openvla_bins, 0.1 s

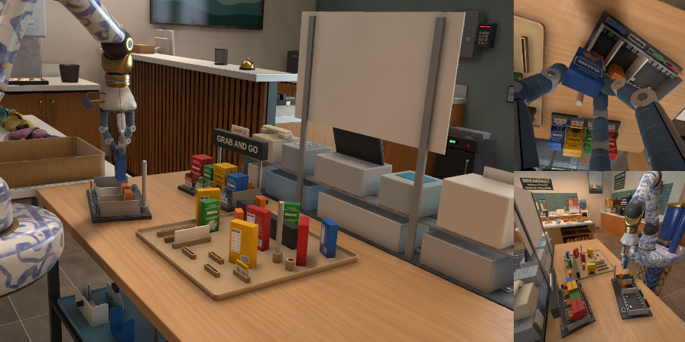R -348 -65 1340, -5 96 27, -37 -27 89, 27, tips 0 -47 147, 7 6 148, -7 6 148. Base. Camera 491, 5 -97 -25

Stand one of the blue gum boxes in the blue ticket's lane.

125 136 134 128 129 128 22 128 128 128 128 128 128 128 128 128 128 128 128
